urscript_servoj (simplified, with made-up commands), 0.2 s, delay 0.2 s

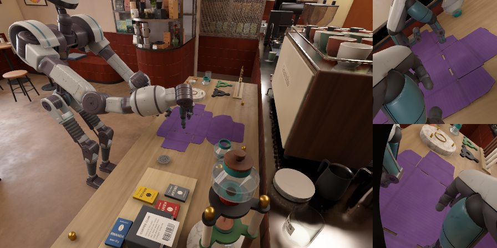R joints 80 12 -26 52 65 -93 -71, 883 -100 76, 0 0 -100, 1 100 0, 49, tips 22 10 153, 21 105 154, 8 54 93. L joints 59 10 -48 106 2 -93 48, 720 -77 62, 11 1 -99, -99 0 -11, 21, tips 24 -30 133, 25 -88 135, 8 -54 93. Torso joints 483. Base. Camera 1145 -990 693, -23 79 -57, 96 29 1
right: servoj([1.3996, 0.2101, -0.4592, 0.9136, 1.1357, -1.6260, -1.2464])
right: rq_move(149)
right: set_thumb([0.022, 0.010, 0.153])
right: set_index([0.021, 0.105, 0.154])
right: set_middle([0.008, 0.054, 0.093])
left: servoj([1.0233, 0.1830, -0.8291, 1.8443, 0.0264, -1.6315, 0.8450])
left: rq_move(210)
left: set_thumb([0.024, -0.030, 0.133])
left: set_index([0.025, -0.088, 0.135])
left: set_middle([0.008, -0.054, 0.093])
set_torso([0.483])
set_base([0.000, 0.000, 0.0000])

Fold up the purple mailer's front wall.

right: servoj([1.3916, 0.2096, -0.4599, 0.9017, 1.1335, -1.6144, -1.2613])
right: rq_move(150)
right: set_index([0.021, 0.106, 0.154])
right: set_middle([0.009, 0.054, 0.093])
left: servoj([1.0113, 0.1824, -0.8386, 1.8303, 0.0105, -1.6084, 0.8514])
left: rq_move(209)
left: set_index([0.025, -0.087, 0.134])
left: set_middle([0.008, -0.054, 0.094])
set_base([0.000, 0.000, -0.0002])
